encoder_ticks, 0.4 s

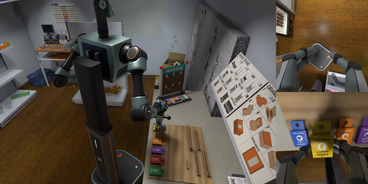R joints -39 26 111 26 -73 158, 190 -325 885, -4 7 -100, -86 -50 0, 50, tips 0 -33 145, 12 34 146, -12 34 146. L joints -55 10 133 0 -99 -142, 52 292 972, -34 14 -93, 82 52 -22, 39, tips 0 29 146, 12 -28 146, -12 -28 147. Torso joints 943. Base. Camera -678 -848 1878, 65 53 -55, 62 -79 -3
1610,2346,3312,2346,1221,3847,50,0,-33,145,12,34,146,-12,34,146,1428,2162,3560,2050,926,429,39,0,29,146,12,-28,146,-12,-28,147,943,0,0,2048

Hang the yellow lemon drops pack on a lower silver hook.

1619,2355,3308,2371,1223,3820,35,0,-17,141,12,20,143,-12,19,143,1428,2162,3560,2050,926,429,40,0,29,146,12,-28,146,-12,-28,147,943,0,0,2048
